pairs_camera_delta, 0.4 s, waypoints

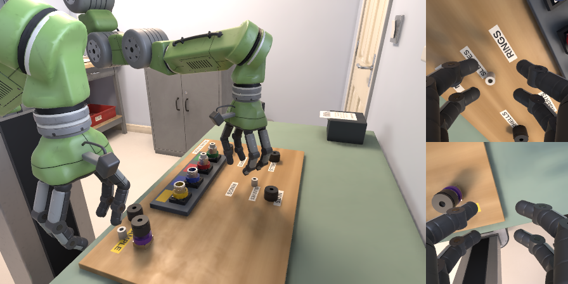R -180 121 396, 3 91 40, -56 35 -75, 40, tips 18 -28 147, 18 28 147, -18 28 147, -18 -28 146. L 72 46 618, 2 91 40, -56 -33 76, 40, tips 18 28 147, 18 -28 147, -18 -28 147, -18 28 147. Base. Camera 374, -2 -91 -40

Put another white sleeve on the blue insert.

R: position x=+0 y=+0 z=+0 rotation rx=+0.2 ry=+0.1 rz=+0.3 grip=-1 thumb thumb_x=+0 thumb_y=+0 thumb_z=+0 index index_x=+0 index_y=+0 index_z=+0 middle middle_x=+0 middle_y=+0 middle_z=+0 ring ring_x=+0 ring_y=+0 ring_z=+0 | L: position x=+31 y=-2 z=+23 rotation rx=-0.2 ry=-27.4 rz=-12.8 grip=-1 thumb thumb_x=+0 thumb_y=+0 thumb_z=+0 index index_x=+0 index_y=+0 index_z=+0 middle middle_x=+0 middle_y=+0 middle_z=+0 ring ring_x=+0 ring_y=+0 ring_z=+0 | base forward=+0 left=+0 turn_left=+0.0
